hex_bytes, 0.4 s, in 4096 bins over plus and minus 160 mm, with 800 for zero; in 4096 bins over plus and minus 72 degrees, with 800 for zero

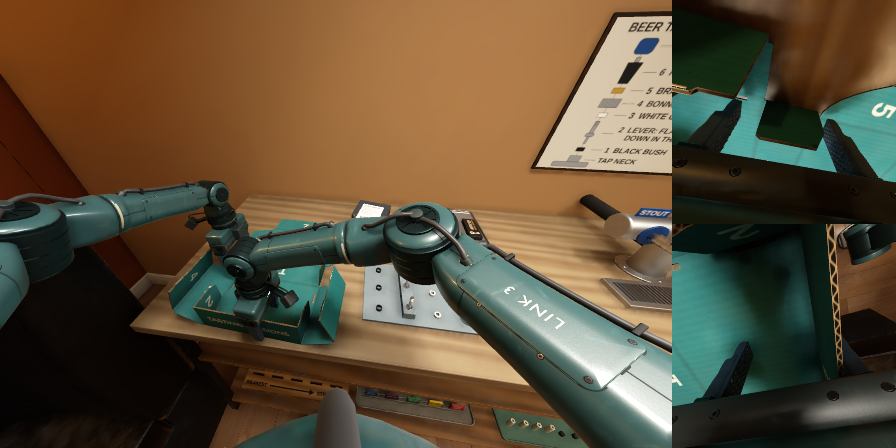R -165 499 298, -1 100 2, -20 2 -98, 74. L -281 468 472, 9 100 -3, 19 1 98, 90. Base. Camera 512, 0 59 81, 100 0 0

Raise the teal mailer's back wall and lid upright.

80080080080080080058780E7FF83280C7FB8022DC800800800
